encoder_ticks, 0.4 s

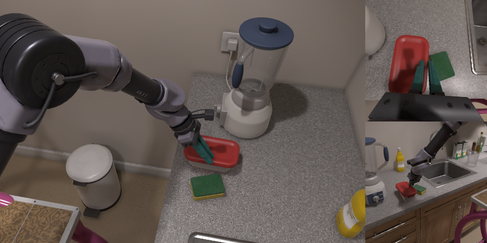R joints -61 44 0 98 -67 44 -83, 644 413 82, 54 -7 -84, -5 -100 5, 11. Camera 647 -108 830, -11 65 -75, 98 17 1
1354,2546,2048,3167,1285,2552,1098,11

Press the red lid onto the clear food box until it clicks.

1354,2548,2048,3168,1285,2551,1099,26
